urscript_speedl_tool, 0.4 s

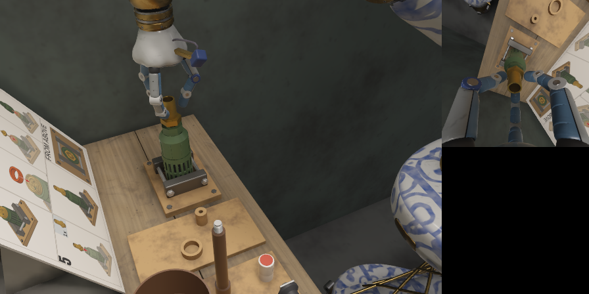R -114 375 597, 0 100 1, -94 0 -34, 35, tips 0 -25 147, 22 13 147, -22 13 147. Base. Camera 580, -3 63 78, 100 5 0

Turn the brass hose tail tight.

speedl(in_tool([0.000, 0.001, 0.000, -0.01, 0.00, -2.02]), a=5)
rq_move(192)
set_thumb([0.000, 0.000, 0.000])
set_index([0.000, 0.000, 0.000])
set_middle([0.000, 0.000, 0.000])
set_base([0.000, 0.000, 0.000])
